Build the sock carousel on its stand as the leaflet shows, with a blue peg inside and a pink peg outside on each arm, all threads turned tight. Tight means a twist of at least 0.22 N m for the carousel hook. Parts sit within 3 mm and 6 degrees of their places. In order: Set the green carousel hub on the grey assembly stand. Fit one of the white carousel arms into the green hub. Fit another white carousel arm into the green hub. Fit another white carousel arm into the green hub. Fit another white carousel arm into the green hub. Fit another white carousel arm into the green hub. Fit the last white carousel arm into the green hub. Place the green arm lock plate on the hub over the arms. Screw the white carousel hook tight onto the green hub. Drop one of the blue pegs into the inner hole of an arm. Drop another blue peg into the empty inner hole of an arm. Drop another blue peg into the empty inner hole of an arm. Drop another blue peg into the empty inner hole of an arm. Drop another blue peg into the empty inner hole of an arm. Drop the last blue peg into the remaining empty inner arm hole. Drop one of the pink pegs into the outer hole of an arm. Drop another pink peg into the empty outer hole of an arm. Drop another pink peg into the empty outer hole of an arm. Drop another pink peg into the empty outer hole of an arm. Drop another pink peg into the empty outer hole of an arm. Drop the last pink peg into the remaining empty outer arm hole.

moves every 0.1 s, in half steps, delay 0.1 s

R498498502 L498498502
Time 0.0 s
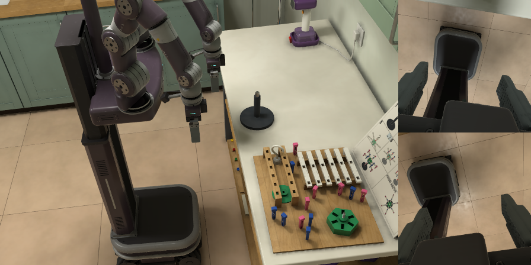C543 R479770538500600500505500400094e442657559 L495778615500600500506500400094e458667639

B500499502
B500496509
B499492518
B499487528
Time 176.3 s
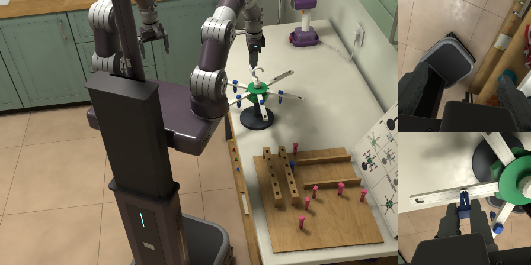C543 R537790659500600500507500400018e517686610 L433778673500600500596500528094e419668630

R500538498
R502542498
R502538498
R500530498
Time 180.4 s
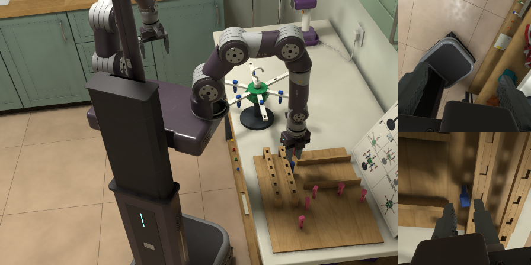C543 R566821549500600500406500466026e553694549 L434778673500600500596500528094e419668630

hold
R498516498
R498532498500498498500
R498536498
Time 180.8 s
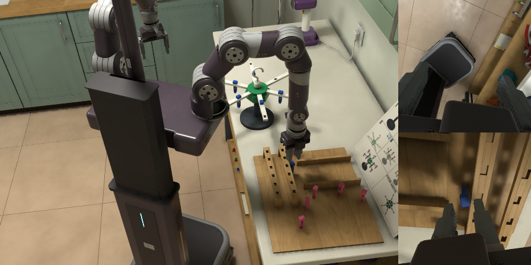C543 R566823549500600500406500466026e555698549 L433778673500600500596500528094e419668630

R498526500
R498514500
hold
hold
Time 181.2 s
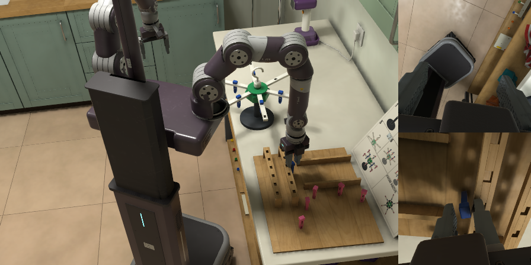C543 R566828549500600500406500465026e556701549 L434778673500600500596500528094e419668630

R498498500500500500474
hold
hold
R498498498
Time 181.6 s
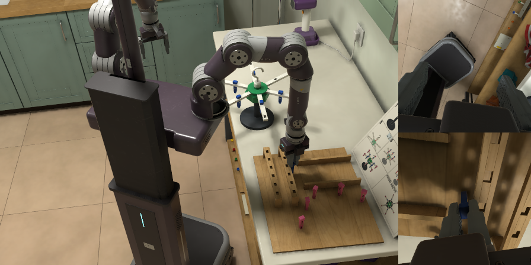C543 R566828549500600500406500465013e556701549 L434778673500600500596500528094e419668630

hold
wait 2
R498476500
R498450500
R498416504500498500500
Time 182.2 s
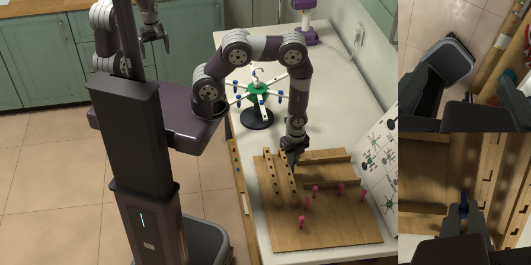C543 R566821549501600500406501465013e554697549 L434778673500600500596500528094e419668630

R497396518500490500500
R495398556500470502500
R491416596500450502500
R491430620500438502500
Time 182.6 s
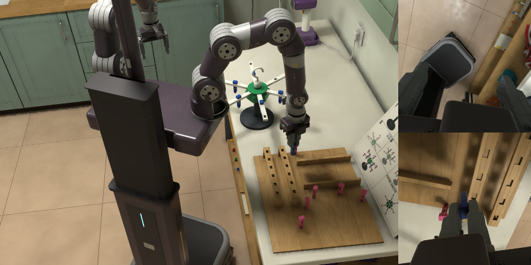C543 R566804559501600499415501447013e544679557 L433778672500600500596500528094e419668630

R493438628502432502500
R491442630502432502500
R491442630502432502500
R491442630502432502500
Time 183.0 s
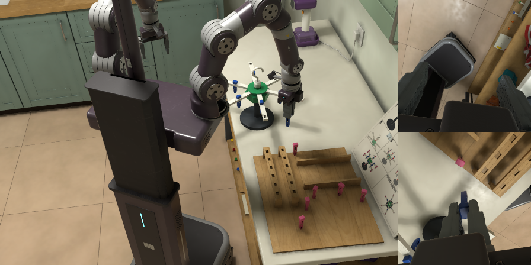C543 R564791586501600498450499413013e534672572 L434778673500600500596500528094e419668630

R491442630504432502500
R493444630504430502500
R493448632502430502500
R492468636502428502500
